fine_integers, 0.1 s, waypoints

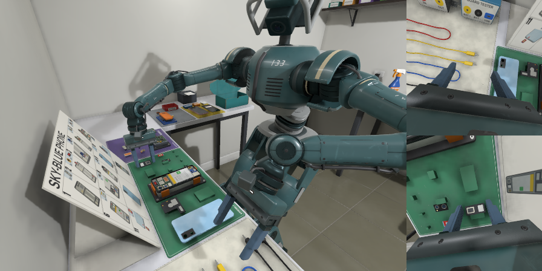R 574 -143 19, 0 16 -99, 100 1 0, 52. L 513 327 83, 57 0 -83, 0 -100 0, 81. Base. Camera 696 536 454, -45 -77 -45, -86 51 -2
57441,-14283,1918,-21230,-21524,-1665,5229,51266,32721,8333,29966,26,9277,8101,0,0,0

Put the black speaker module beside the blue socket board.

57403,-14279,1900,-21201,-21486,-1774,4929,51199,32762,8341,29965,28,9277,8023,27,-52,3
